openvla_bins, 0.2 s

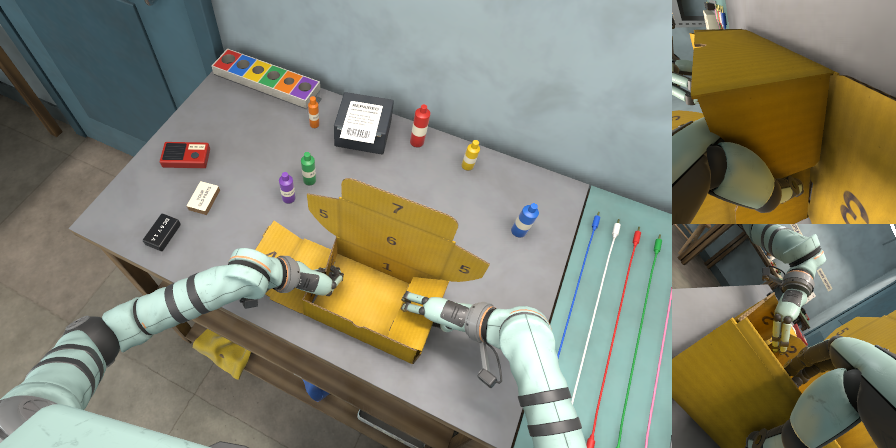R 156 166 891, -25 21 95, -85 -52 -11, 50, tips 12 8 105, 18 71 106, 3 71 105. L -16 98 970, 27 -20 94, -91 -39 18, 0, tips 12 -35 104, 15 -45 104, 2 -43 105. Base. Camera 903, -1 -51 -86

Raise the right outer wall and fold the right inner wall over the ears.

129 132 131 136 148 121 130 128 130 128 128 127 128 128 127 128 128 128 128 128 128 128 0 128 128 128 128 128 128 128 128 128 128 128 128
